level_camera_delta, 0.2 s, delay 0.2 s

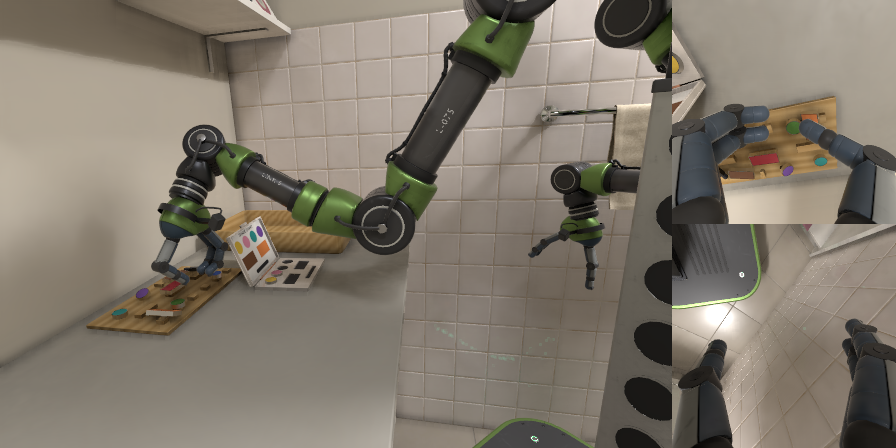R 568 392 889, -17 95 26, -52 -31 79, 126, tips 0 -75 146, 12 74 147, -12 74 147. L -270 260 617, 1 100 0, -52 0 -86, 29, tips 0 24 130, 12 -23 130, -12 -22 130. Base. Camera 1130, -1 26 96, 100 5 0

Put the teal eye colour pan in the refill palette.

Ri500500500m500500500 L390524489500493501499t500500500i500500500m500500500 B500500500
